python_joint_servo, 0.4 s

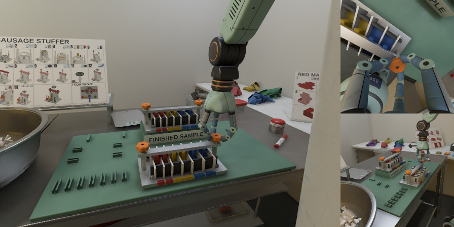R joints 9 5 131 2 36 84, 328 -55 972, 1 -1 -100, -7 -100 1, 29, tips 0 -22 146, 22 3 146, -14 18 146. Torso joints 275. Base. Camera -62 267 1225, 86 -36 -35, -38 -92 2
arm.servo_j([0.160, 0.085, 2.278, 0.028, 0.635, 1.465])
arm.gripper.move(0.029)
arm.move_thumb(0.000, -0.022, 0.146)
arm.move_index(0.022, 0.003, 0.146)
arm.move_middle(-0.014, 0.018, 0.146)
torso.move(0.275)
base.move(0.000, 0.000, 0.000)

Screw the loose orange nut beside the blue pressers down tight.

arm.servo_j([0.165, 0.084, 2.278, 0.036, 0.647, 1.270])
arm.gripper.move(0.013)
arm.move_thumb(0.000, -0.003, 0.136)
arm.move_index(-0.009, 0.005, 0.131)
arm.move_middle(0.002, -0.013, 0.129)
